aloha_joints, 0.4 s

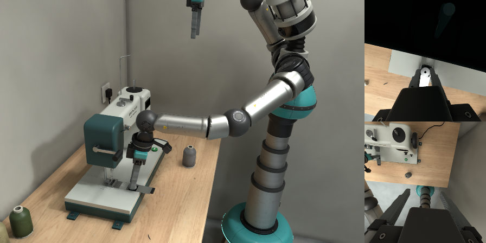R joints 144 -6 -127 46 -26 105 -138, 399 36 1303, 0 0 -100, 0 -100 0, 80. L joints 51 47 -33 51 51 -82 9, 501 470 877, 18 8 -98, 32 -95 -2, 24. Torso joints 274. Camera 213 1224 1492, 16 -89 -43, -98 -21 6
[0.898, 0.820, -0.570, 0.885, 0.894, -1.426, 0.149, 0.30, 2.510, -0.112, -2.211, 0.795, -0.449, 1.832, -2.407, 1.00, 0.274]

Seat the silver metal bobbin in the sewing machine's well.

[0.895, 0.812, -0.571, 0.866, 0.890, -1.411, 0.142, 0.24, 2.510, -0.112, -2.211, 0.795, -0.449, 1.832, -2.408, 1.00, 0.274]
